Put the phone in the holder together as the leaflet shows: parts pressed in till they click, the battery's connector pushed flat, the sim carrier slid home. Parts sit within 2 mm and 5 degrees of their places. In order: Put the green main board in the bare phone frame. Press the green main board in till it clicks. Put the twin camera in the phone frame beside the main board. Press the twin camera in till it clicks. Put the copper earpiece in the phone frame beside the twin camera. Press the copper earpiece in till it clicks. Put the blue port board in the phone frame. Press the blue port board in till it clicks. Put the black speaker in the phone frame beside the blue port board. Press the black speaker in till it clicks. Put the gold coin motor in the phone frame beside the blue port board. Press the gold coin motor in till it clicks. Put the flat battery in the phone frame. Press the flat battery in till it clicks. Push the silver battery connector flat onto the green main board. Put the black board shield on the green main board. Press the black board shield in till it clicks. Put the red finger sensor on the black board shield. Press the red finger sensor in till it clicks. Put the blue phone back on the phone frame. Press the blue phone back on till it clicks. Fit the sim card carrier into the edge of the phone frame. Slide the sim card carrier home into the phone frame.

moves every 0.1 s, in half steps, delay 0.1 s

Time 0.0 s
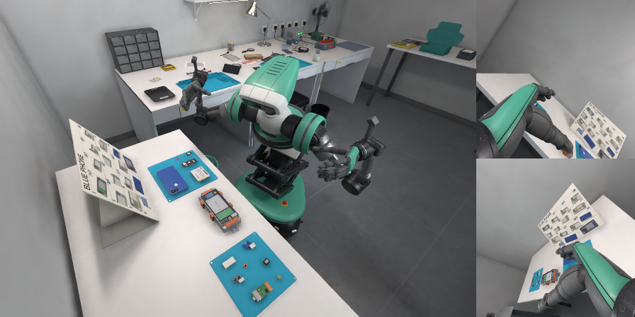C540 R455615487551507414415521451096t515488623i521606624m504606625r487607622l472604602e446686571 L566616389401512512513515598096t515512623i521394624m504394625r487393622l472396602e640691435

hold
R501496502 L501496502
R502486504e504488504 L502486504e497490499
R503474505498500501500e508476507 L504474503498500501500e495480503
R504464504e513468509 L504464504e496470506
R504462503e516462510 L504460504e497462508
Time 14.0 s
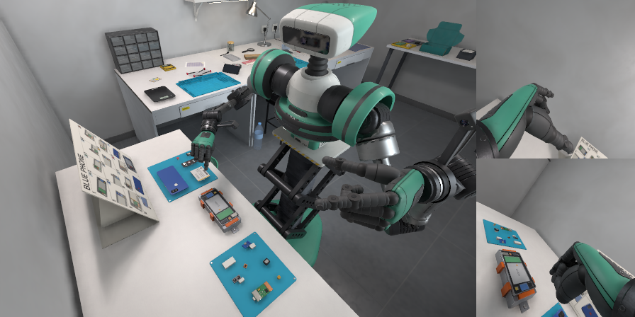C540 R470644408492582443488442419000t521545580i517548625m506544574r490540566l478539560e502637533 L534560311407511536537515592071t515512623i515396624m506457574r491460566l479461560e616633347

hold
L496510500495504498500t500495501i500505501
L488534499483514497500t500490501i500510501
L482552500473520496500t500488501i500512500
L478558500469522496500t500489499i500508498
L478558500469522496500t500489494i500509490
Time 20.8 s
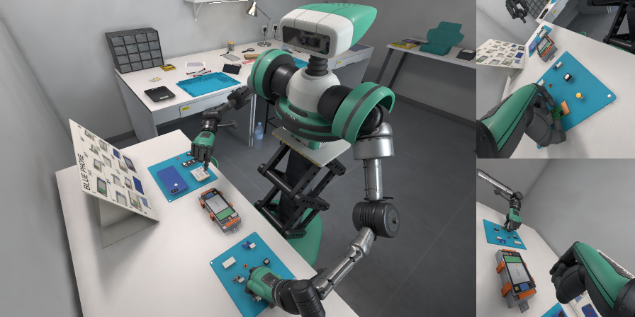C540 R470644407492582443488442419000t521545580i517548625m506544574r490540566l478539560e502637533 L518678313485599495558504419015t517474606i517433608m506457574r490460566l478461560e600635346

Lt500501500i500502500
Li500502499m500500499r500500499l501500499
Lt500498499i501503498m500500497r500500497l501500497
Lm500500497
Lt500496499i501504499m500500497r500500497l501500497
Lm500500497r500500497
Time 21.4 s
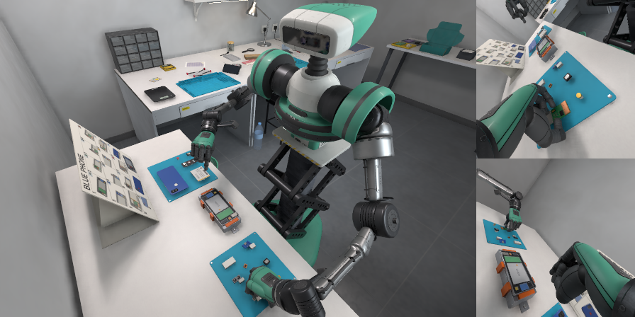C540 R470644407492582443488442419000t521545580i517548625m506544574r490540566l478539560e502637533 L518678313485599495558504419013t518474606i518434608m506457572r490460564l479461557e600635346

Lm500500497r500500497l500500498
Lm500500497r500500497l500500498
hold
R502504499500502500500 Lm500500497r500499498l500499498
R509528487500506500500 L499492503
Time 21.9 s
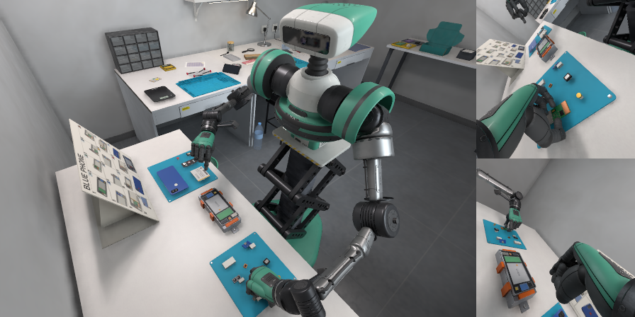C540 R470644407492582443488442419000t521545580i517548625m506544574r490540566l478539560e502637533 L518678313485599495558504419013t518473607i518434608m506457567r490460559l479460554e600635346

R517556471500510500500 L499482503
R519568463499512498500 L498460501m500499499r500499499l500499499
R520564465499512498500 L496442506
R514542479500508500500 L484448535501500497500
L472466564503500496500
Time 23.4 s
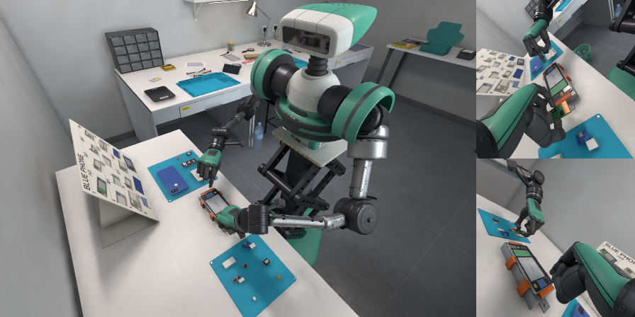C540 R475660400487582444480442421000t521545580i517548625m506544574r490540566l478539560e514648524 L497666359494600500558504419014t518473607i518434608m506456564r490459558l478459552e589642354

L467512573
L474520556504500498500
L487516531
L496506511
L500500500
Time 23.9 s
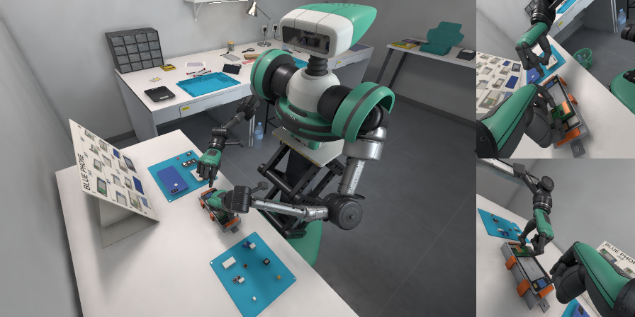C540 R475660400487582444480442421000t521545580i517548625m506544574r490540566l478539560e514648524 L489669377497600503558504419013t518473607i518434608m506456564r490459558l478459552e582645360

hold
hold
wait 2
L498508496503498496500
L496516493506498495500
L497516495
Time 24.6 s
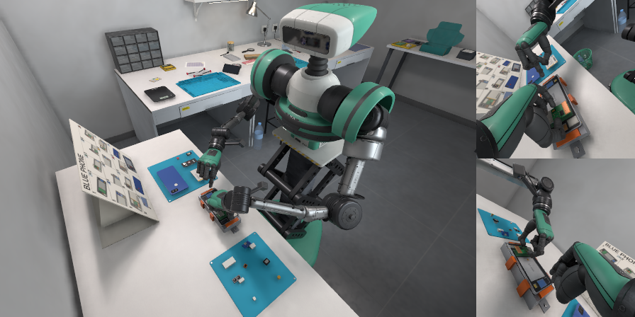C540 R475660400487582444480442421000t521545580i517548625m506544574r490540566l478539560e514648524 L489670376497600504559505419013t518473607i518434608m506456564r490459558l478459552e582645360

L499510498t499498499i500504499r500499500
Lt500499500i500501500
L500502500t500501500i500499500r500501500
Lt500502500i500498500r500501500
L500500500t500503500i500498500
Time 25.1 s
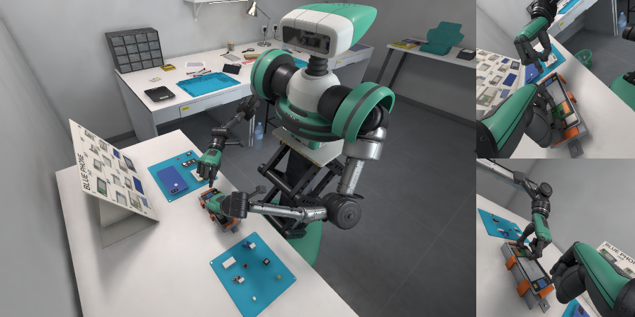C540 R475660400487582444480442421000t521545580i517548625m506544574r490540566l478539560e514648524 L489672376498600506559506420014t518473607i518434609m506456564r491458558l478459552e581645360

Lt500503500i500497499
Lt500503500
Li500499500
hold
Lt500501501
hold
Lt499501501
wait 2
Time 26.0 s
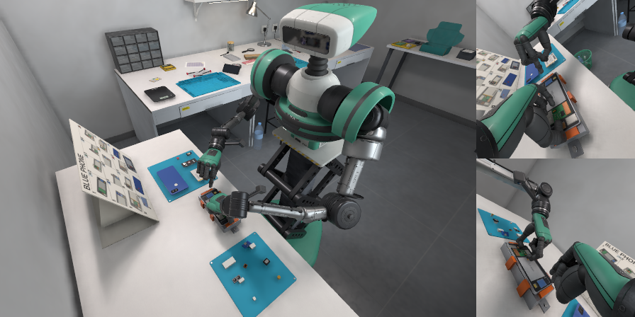C540 R475660400487582444480442421000t521545580i517548625m506544574r490540566l478539560e514648524 L489672376499600506559505420019t517477607i518430608m506456564r491459558l478459552e581645360

L502480495500496500500t499499500i499500500m500501510r500501509l501502508
L503460487500490500500t500498500
L505464475500480500500
R504500494 L509480464500470500500
R521500467 L511490459500464500500
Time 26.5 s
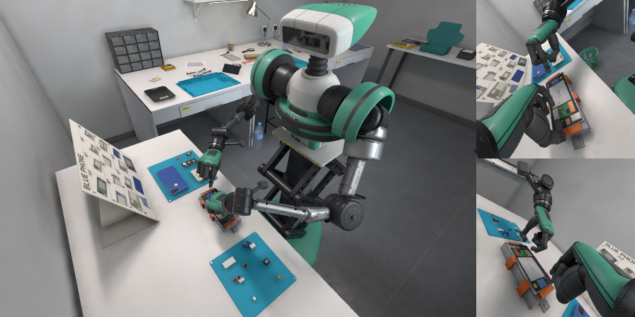C540 R475660400487582444480442421000t521545580i517548625m506544574r490540566l478539560e514648524 L489666372498600505568505427017t517476607i517430608m506457574r491460566l479461560e582644359

R541502435 L510494457500464500500
R549502419 L510496457500464500500
R549506419498502501500e548536413 L511496454498464501500
R543510429e546526427 L510498457498464501500
R535514444e533514445 L510496457498464501500e522506507
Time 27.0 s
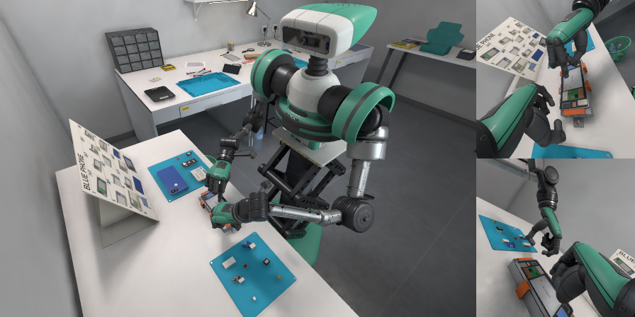C540 R486661382487581443479442421000t521545580i517548625m506544574r490540566l478539560e522657507 L492665360496600504588505453017t517476607i517430608m506457574r491460566l479461560e590645358

R520512469e517506471 L510496457498464501500
Re506502490 L508496458500466500500
L508496458499466498500
L510496457497464499500
R500500500 L510496457498464501500
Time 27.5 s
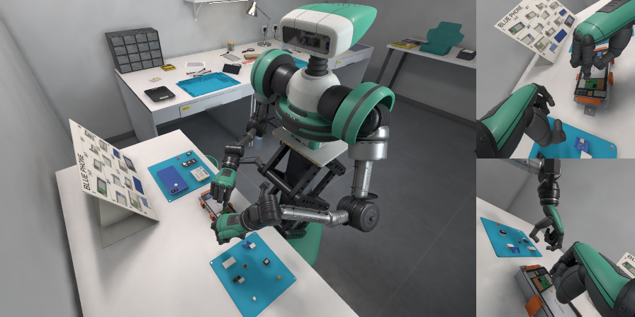C540 R489663376486581443480442422000t521545580i517548625m506544574r490540566l478539560e526659500 L495664347496600502599505489017t517476607i517430608m506457574r491460566l479461560e596647359

L510496457498464501500
L510500457498464501500
L509502455498464501500
L510504457500466500500
L510506457499466498500
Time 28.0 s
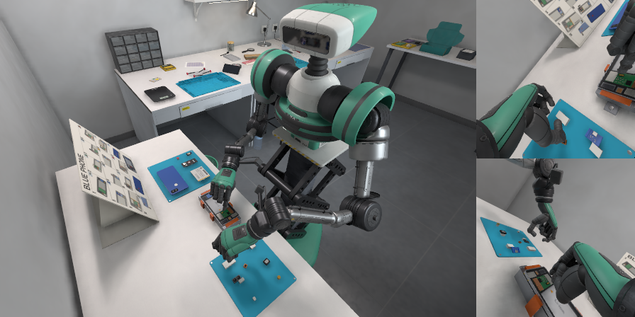C540 R489663376486581443480442422000t521545580i517548625m506544574r490540566l478539560e526659500 L497664336494600500598505519017t517476607i517430608m506457574r491460566l479461560e599648360

L510512457497464499500
L510514457498464501500
L510516457500464500500
L509514460498466501500
L505510475497480499500
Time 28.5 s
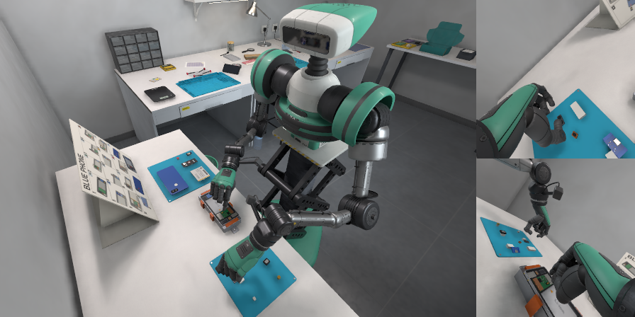C540 R489663376486581443480442422000t521545580i517548625m506544574r490540566l478539560e526659500 L500668324495600499587505550017t517476607i517430608m506457574r491460566l479461560e599649362

hold
hold
L499498503500500500500
hold
R500498500
L500500500
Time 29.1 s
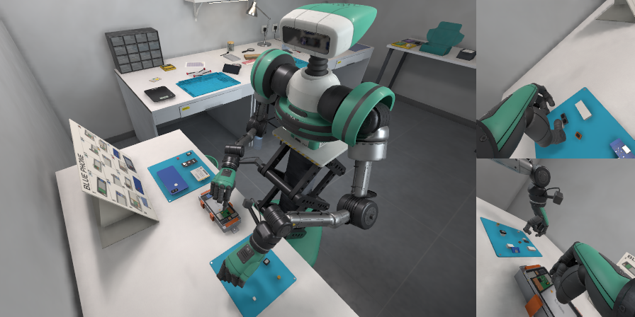C540 R489663376486581443480442421000t521545580i517548625m506544574r490540566l478539560e526659500 L500668322496600498583505555017t517476607i517430608m506457574r491460566l479461560e598649363

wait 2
R502520499
R502538499500498500500
R503542501
R500536500
R502534499
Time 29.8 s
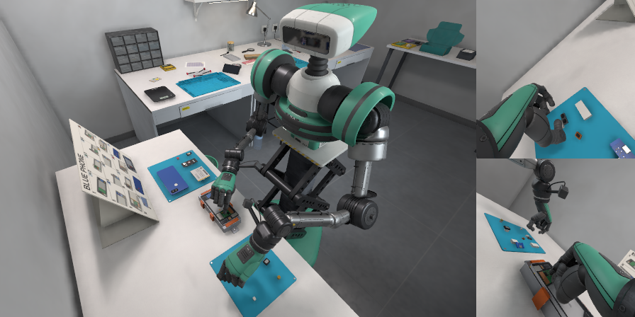C540 R489669376487581443480441421000t521545580i517549625m506544574r490540566l478539560e526659501 L500669322496600498583505555017t517476607i517430608m506457574r491460566l479461560e598649363

R503544501 L499502498
R502544499506500499500i500497499 L500516496
R498538496 L499530494502498499500
R497516495 L500538491
R497492495 L500536491501498497500
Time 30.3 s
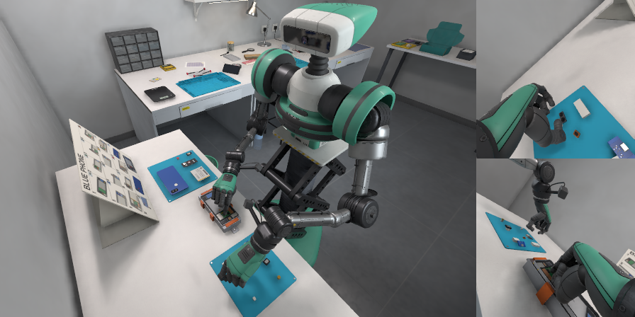C540 R490670377486580441480440423000t521545580i516553626m506544574r490540566l478539560e526658503 L501672322496600498583505555017t517476607i517430608m506457574r491460566l479461560e599650364

R497470495i501493498 L499530494
R498454496i501493498 L499522498
R501462502i500498499 L501514502
Ri500501500 L501508502
hold
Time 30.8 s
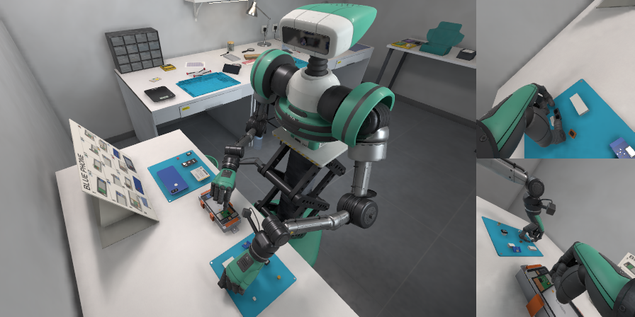C540 R490663376487581444480442421000t521545580i518545624m506544574r490540566l478539560e525659500 L501678321497600498583504556017t517476607i517430608m506457574r491460566l479461560e599651365

Ri500501500
Ri500499500 Lt500498500i500503500
Lt501496500i501506500
hold
Ri500501500 Lt501497500i501506500
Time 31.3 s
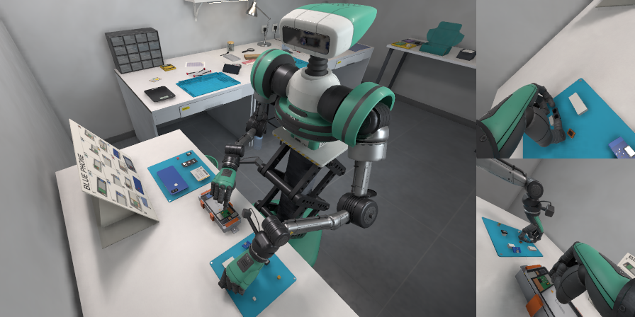C540 R490663376487581444480442421000t521545580i517547624m506544574r490540566l478539560e526659500 L501679321497600498583504556013t517473607i517434608m506457574r491460566l479461560e599651365

Lt499501499i500501499
Lt499500499i500503498m500500499r499500499l500500499
Lt500498498i501504497m500500497r500500497l500500497
Li500503499r500500497
Lt501496499i501504499m500500497r500500497l501500497
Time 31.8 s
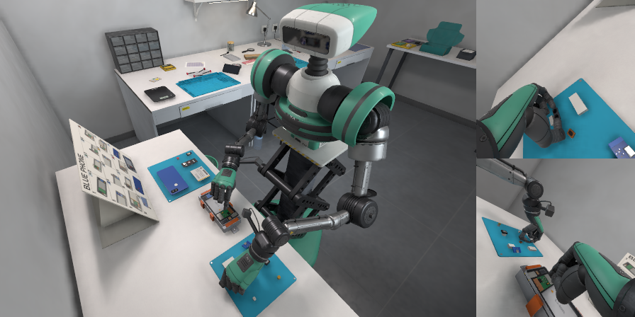C540 R490663376487581444480442421000t521544580i518546624m506544574r490540566l478539560e526659500 L501679321497600498583504556012t517473606i518436608m506457573r490460565l479461559e599651365

Lt500497499m500500497r500500497
Lm500500497r500500497l500500498
Lm500500497r500500497l500500498
L500502500
R496498504 L500500500i500505498m500500497r500499498l500499498
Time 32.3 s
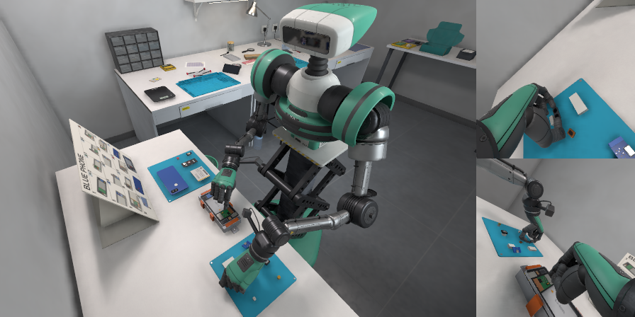C540 R490663376487581444480442421000t521544580i518546624m506544574r490540566l478539560e526659500 L501679321497600498583504556011t518472607i518436608m506456567r490460560l479461554e599651365

R480496531 L500494500
R462492557 L500482500
R454490573 L499458503m500499499r499499499l500499499
R451490576 L497440508
R452492574e463460577 L492444533500498500500
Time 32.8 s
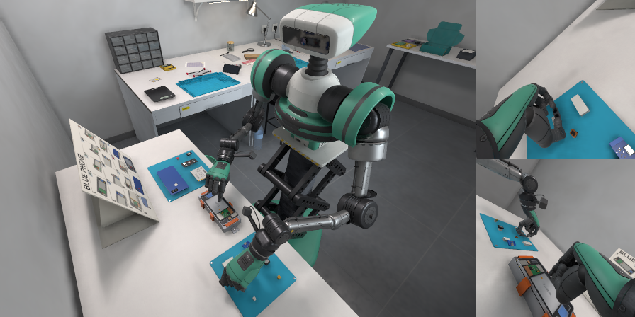C540 R483662386486581444480442421000t521544580i518546624m506544574r490540566l478539560e520656511 L501675321497600498583504556011t518472607i517436608m506456565r490459558l479459553e599650364

R456492567500498500500e466458571 L486460561
R472494543e478470545 L480478584
Re490490516 L476494595500498500500
L475500598
L475500598501498502500
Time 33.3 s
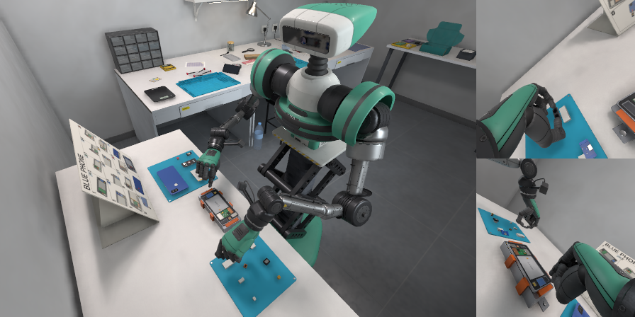C540 R474660400487581443481442421000t521544580i518546624m506544574r490540566l478539560e513648525 L496665341496600498582504558012t518472607i517436608m506456564r490459558l478459552e594653370

L474498599
L475502598
L480512584
L485522564e495506521
L493518535e500500504
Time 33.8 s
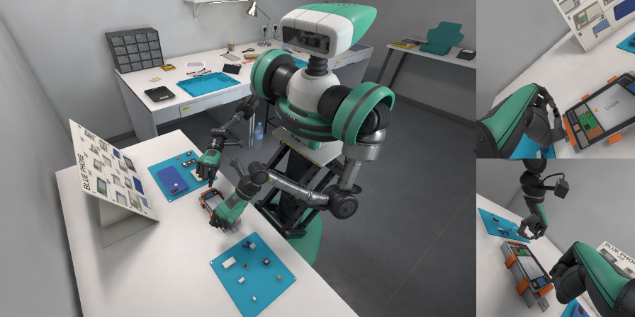C540 R474660400487581443481442421000t521544580i518546624m506544574r490540566l478539560e513648525 L490667365496600498581505558012t518472607i517436608m506456564r490459558l478459552e589656379

Le501498497
L500500500
L500500500501498502500
hold
L500498500500500500500
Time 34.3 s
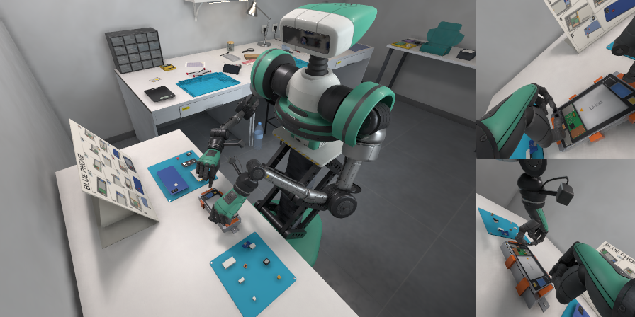C540 R474660400487581443481442421000t521544580i518546624m506544574r490540566l478539560e513648525 L489669368495600498581505559012t518472607i517436608m506456564r490459558l478459552e590656379

hold
hold
hold
L503508496502504499500
L504518496504506500500
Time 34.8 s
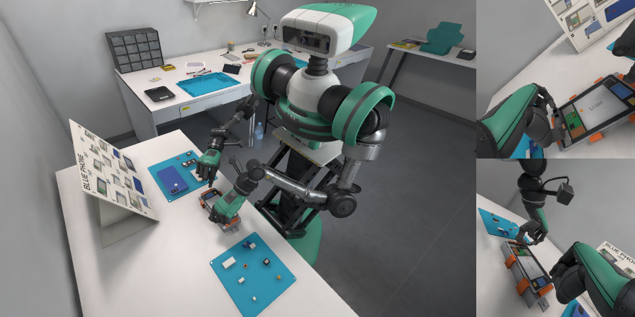C540 R474660400487581443481442421000t521544580i518546624m506544574r490540566l478539560e513648525 L489668368495600498581505558012t518472607i517436608m506456564r490459558l478459552e590656379

L504518496504504500500
L502512499i501504499r500499500
Lt500499500i500501500
L500502500t500501500i500499500r500501500
Lt500502500r500501500
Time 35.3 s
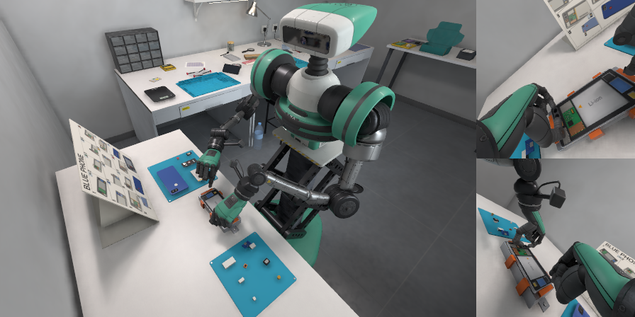C540 R474660400487581443481442421000t521544580i518546624m506544574r490540566l478539560e513648525 L490672367495600501582503556012t518472607i518436608m506456564r490458558l478459552e592656379

Lt500503500i500497500
Lt500503500
Lt500501500i500497500
Li499498500
Li499498500
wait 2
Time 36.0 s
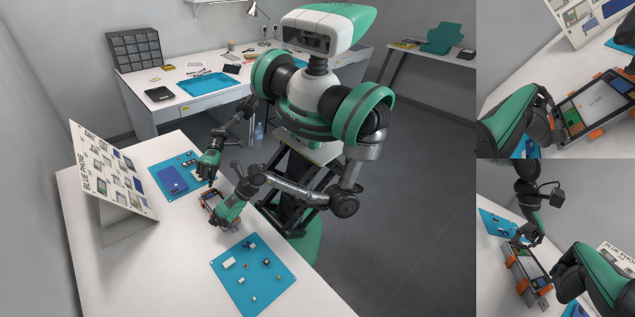C540 R474660400487581443481442421000t521544580i518546624m506544574r490540566l478539560e513648525 L490672367496600501582503556017t518475607i517431608m506456564r490459558l478459552e592656379

hold
R514498466 L503478496t500494500i501505500m500501510r500501508l501502508
R530498431 L507458487500496500500
R536496417500502500500 L520462456498486501500i501505500
R536498417 L535476426498476501500l500500501
R535500419 L545486412497472499500t500500499
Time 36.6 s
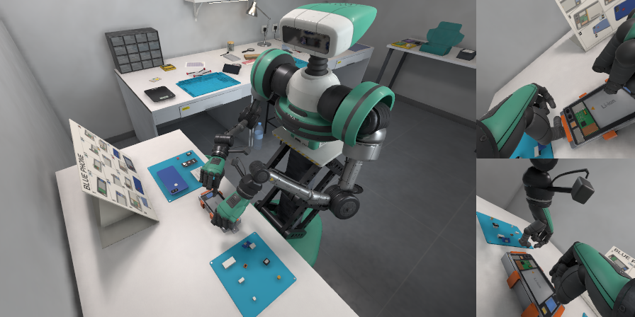C540 R480660386487581443480442421000t521544580i518546624m506544574r490540566l478539560e516654512 L493666361495600500578504562008t518470607i518436608m506457574r490460566l479461560e591655377

R535502424 L545492412497470499500t500499498i501505498m500500499r500500499l500500499
R531506433e510510441 L543500413497470499500t499500500i500500499m500500501r500500501l500501500
R526512444e493502459 L541508417497472499500i499499500m500500501r500500501l500500501
R515508468e488500481 L537520423497474499500t500500501
R505502488 L532528435497478499500
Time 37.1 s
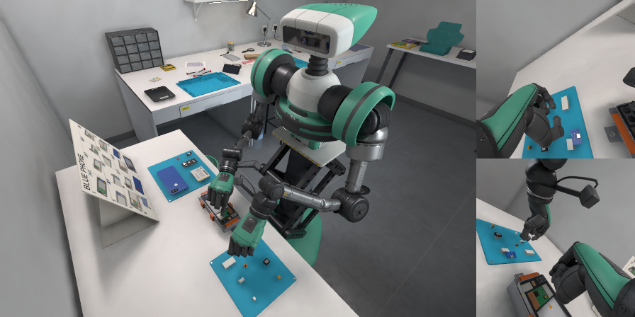C540 R488662367487581444480442421000t521544580i518546624m506544574r490540566l478539560e519658493 L506666336496600497557505582007t517469607i518438608m506457575r490460566l479461560e598654373

L521520462497488499500l500500499
hold
hold
hold
L500500500
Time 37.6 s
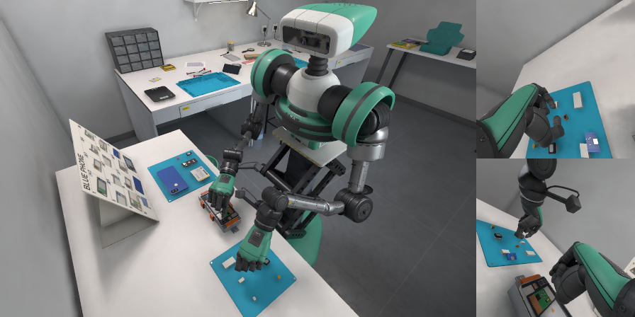C540 R488662367487581443480442421000t521544580i518546624m506544574r490540566l478539560e519658493 L508669331497600496553505585007t518469607i518437608m506457575r490460566l478461559e600654373

hold
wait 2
R503520501
R503540501
R502544499
R502538499
